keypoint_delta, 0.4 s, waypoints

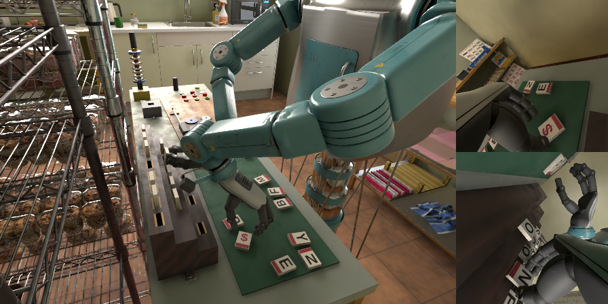R -135 364 554, -93 -18 -33, 34 -4 -94, 28, tips 15 23 125, 21 66 125, 5 67 125. L 54 455 408, 1 100 -3, -96 2 26, 38, tips 15 -20 125, 21 -73 126, 4 -73 126. Base. Camera 501, 1 53 85, 100 -3 0

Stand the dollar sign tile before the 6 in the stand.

R501518500507487487498489515t501506499i499496499m500498499 L500525500503499500495500502t500500500 B500500500
